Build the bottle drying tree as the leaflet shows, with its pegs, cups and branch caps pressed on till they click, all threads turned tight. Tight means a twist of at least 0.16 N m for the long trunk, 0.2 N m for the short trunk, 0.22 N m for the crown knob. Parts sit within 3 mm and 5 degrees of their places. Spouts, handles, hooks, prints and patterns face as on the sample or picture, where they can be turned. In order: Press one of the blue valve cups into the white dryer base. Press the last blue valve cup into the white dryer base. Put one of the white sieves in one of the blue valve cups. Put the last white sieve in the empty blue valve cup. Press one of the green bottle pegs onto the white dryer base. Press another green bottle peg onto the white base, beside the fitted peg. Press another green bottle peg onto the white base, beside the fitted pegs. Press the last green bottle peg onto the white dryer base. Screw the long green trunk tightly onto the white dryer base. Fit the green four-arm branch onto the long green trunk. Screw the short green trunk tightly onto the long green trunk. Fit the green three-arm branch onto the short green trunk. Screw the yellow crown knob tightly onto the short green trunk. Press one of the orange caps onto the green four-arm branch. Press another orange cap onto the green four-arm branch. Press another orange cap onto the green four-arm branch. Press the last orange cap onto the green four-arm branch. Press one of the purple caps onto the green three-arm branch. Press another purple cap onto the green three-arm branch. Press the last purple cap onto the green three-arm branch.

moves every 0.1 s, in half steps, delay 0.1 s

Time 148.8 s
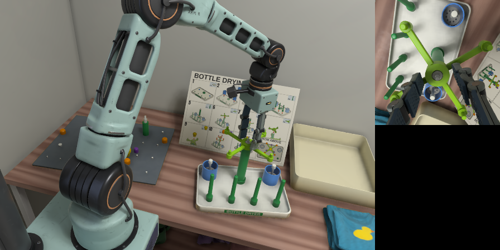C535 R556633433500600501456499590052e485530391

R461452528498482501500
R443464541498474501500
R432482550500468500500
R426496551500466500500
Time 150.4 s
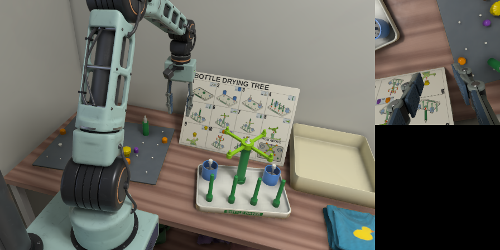C535 R496637475501600500401501513052e467533401

R424532552501466502500
R424532552501466502500
R425532554502464499500
R431532548502466499500
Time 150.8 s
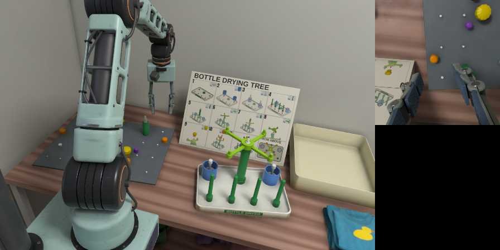C535 R479644487500600500401500485052e463539410

R441530542501472502500
R452528533501478502500
R464526526500484500500
R477518516500490500500
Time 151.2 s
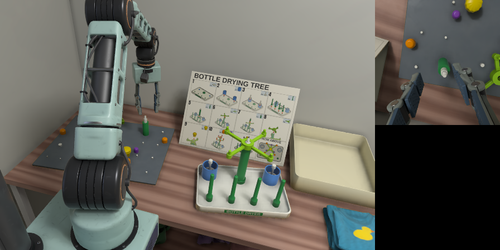C535 R466651495500600500406500466052e460545417

R491508505503496501500
hold
R500498500
hold
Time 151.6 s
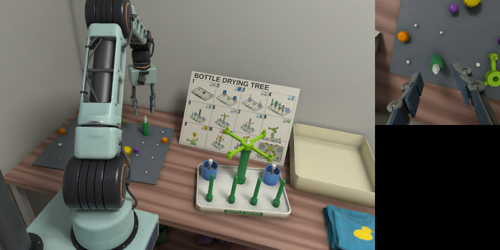C535 R464652496500600501407500463052e460545417

R503508501498500501486
R504520500
R505534501501500502500
R503546501
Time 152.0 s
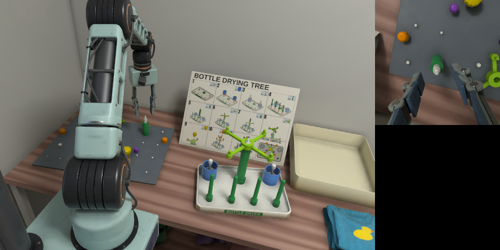C535 R465656497500600500407500463039e460547419

R502550499500500500500
R500550500
R500542500
R500534500
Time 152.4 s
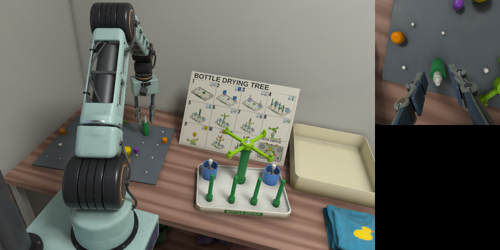C535 R465666497499600500407499463038e461551422

R500522500
hold
R500502500
hold
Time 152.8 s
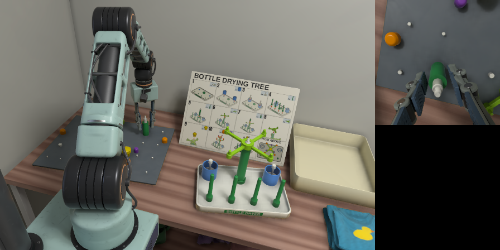C535 R465670497499600500407499463038e461553423

hold
R500500500500500500462
hold
hold
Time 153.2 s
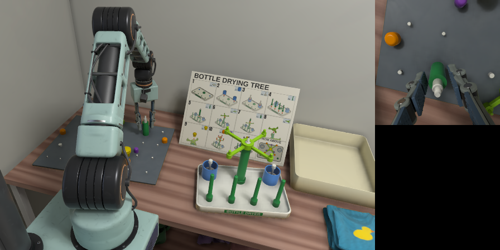C535 R465670497499600500407500463029e461553424

hold
hold
hold
R500490500
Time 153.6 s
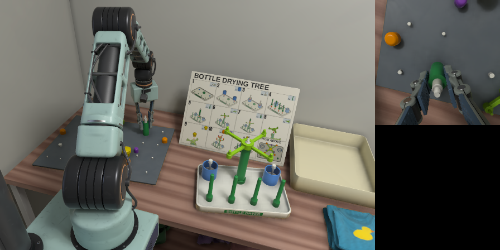C535 R465670497499600500407500463024e461553424

R500476500
R509468492500496500500
R526468480499486498500
R545464466499478498500
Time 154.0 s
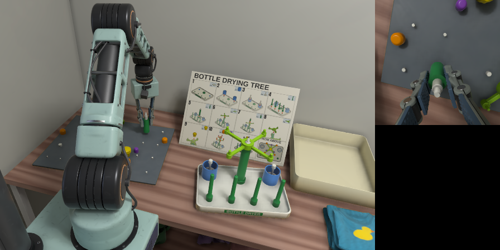C535 R468665495500600501409500458024e462549420

R559456454498470501500
R566452447498466501500
R571448444498464501500
R572448446498464501500
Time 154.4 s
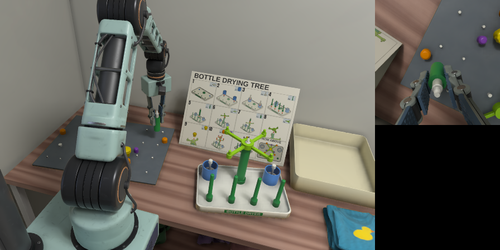C535 R482654484500600501422500437024e470539410

R572448446498462501500e525464448
R571448444497462499500
R571448444497464499500
R574446445500462500500
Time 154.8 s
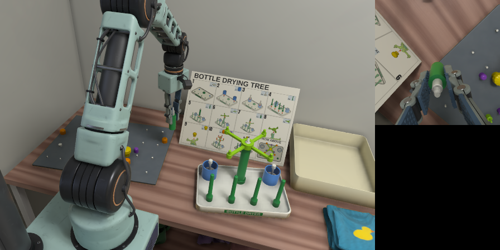C535 R498643471500600500443500418024e476531398

R572448446498462501500
R570448445498464501500
R572448446499464498500
R573448443499462498500
